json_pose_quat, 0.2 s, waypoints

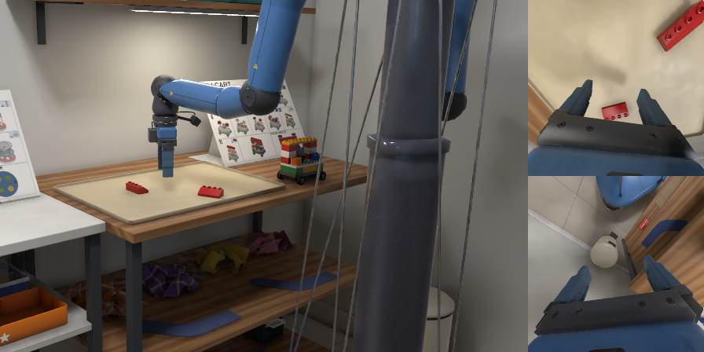R 325 -303 135, 0 0 -100, 34 94 0, 94. L 408 428 62, 0 -1 -100, -100 7 0, 80. Base. Camera -1282 786 487, 90 -35 -25, -35 -94 4
{"right": {"position": [0.325, -0.303, 0.135], "rotation": [0.001, -0.171, -0.985, -0.001], "gripper": 0.094}, "left": {"position": [0.408, 0.428, 0.062], "rotation": [0.003, 0.682, -0.732, 0.003], "gripper": 0.080}, "base": [0.000, 0.000, 0.000]}

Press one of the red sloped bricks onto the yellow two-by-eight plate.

{"right": {"position": [0.326, -0.303, 0.135]}, "left": {"position": [0.403, 0.476, 0.053], "rotation": [0.003, 0.782, -0.623, -0.001]}}
